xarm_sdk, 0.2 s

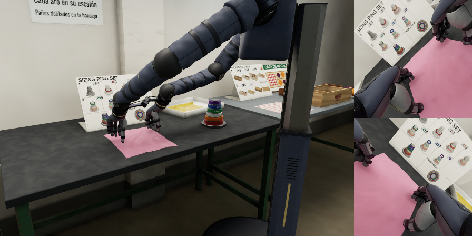R 535 -11 36, -3 -2 -100, 87 -50 -2, 58, tips 15 11 124, 21 83 125, 4 83 125, -13 84 121, -27 86 109. L 622 162 36, 3 1 -100, -70 71 -1, 66, tips 15 -7 125, 21 -89 126, 4 -87 125, -13 -88 122, -28 -89 109. Base. Camera 16 1132 453, 31 -91 -28, -94 -33 1
right.set_servo_cartesian([534.9, -11.0, 36.5, -178.8, 1.8, 60.2])
right.set_gripper_position(511)
right.move_thumb(15.1, 10.6, 124.4)
right.move_index(20.6, 83.2, 124.9)
right.move_middle(4.1, 83.4, 125.1)
right.move_ring(-12.5, 84.1, 121.5)
right.move_little(-27.3, 86.3, 108.9)
left.set_servo_cartesian([622.1, 162.0, 36.2, -179.3, 1.6, -135.6])
left.set_gripper_position(587)
left.move_thumb(15.1, -6.5, 124.6)
left.move_index(20.9, -88.9, 125.5)
left.move_middle(3.9, -86.8, 125.4)
left.move_ring(-12.7, -87.6, 121.8)
left.move_little(-28.1, -89.5, 109.2)
base.move(0.0, 0.0, 0.0)

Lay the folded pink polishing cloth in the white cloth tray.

right.set_servo_cartesian([514.8, 4.8, 34.3, -180.2, 2.1, 60.1])
right.set_gripper_position(517)
right.move_thumb(15.1, 11.2, 123.8)
right.move_index(20.5, 83.3, 124.9)
right.move_middle(4.1, 83.5, 125.0)
right.move_ring(-12.5, 84.3, 121.5)
right.move_little(-27.3, 86.5, 108.9)
left.set_servo_cartesian([622.2, 161.9, 35.6, -179.3, 1.5, -135.6])
left.set_gripper_position(504)
left.move_thumb(15.1, -10.5, 124.6)
left.move_index(20.9, -85.9, 125.6)
left.move_middle(3.9, -83.8, 125.4)
left.move_ring(-12.7, -83.6, 121.8)
left.move_little(-27.1, -85.5, 109.2)
